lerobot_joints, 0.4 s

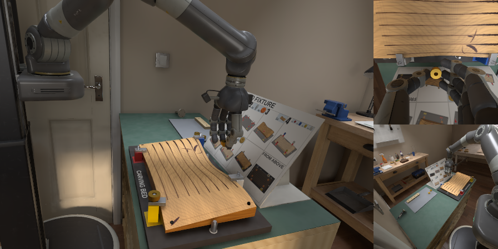R joints 61 54 27 71 -45 72 -127, 538 -482 143, 0 1 -100, 25 97 0, 24, tips 0 -24 175, 30 20 177, 0 23 178, -30 20 177. Torso joints 855. Base. Camera 71 -995 407, 49 81 -32, 87 -49 9
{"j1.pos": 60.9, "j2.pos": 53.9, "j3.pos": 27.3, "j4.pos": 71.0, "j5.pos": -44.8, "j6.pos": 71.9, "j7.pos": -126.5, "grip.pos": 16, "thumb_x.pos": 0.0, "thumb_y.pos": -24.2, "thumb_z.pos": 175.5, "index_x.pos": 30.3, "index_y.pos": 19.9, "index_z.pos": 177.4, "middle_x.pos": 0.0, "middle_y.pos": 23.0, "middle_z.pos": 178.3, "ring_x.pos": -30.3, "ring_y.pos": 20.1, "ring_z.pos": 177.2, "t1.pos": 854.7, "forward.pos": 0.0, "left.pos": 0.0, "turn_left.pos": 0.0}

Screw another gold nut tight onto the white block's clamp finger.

{"j1.pos": 61.8, "j2.pos": 64.4, "j3.pos": 24.0, "j4.pos": 49.7, "j5.pos": -46.6, "j6.pos": 82.2, "j7.pos": -140.2, "grip.pos": 6, "thumb_x.pos": 0.0, "thumb_y.pos": -21.6, "thumb_z.pos": 174.8, "index_x.pos": 30.3, "index_y.pos": 19.4, "index_z.pos": 177.9, "middle_x.pos": 0.0, "middle_y.pos": 19.0, "middle_z.pos": 177.2, "ring_x.pos": -30.3, "ring_y.pos": 20.6, "ring_z.pos": 177.0, "t1.pos": 854.7, "forward.pos": 0.1, "left.pos": -0.1, "turn_left.pos": 0.0}
